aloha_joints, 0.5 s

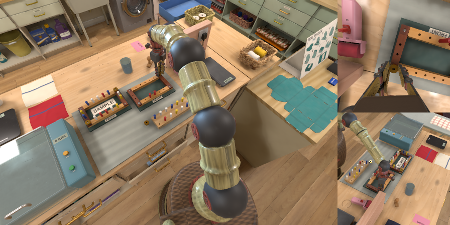R joints -5 47 17 54 0 61 144, 802 66 66, 0 0 -100, -66 75 0, 27. Torso joints 243. Camera 47 177 839, 49 -11 -86, -22 -97 0
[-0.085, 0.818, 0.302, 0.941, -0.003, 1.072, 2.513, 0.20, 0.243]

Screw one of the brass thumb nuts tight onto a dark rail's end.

[-0.084, 0.819, 0.303, 0.942, 0.004, 1.071, 2.636, 0.28, 0.243]
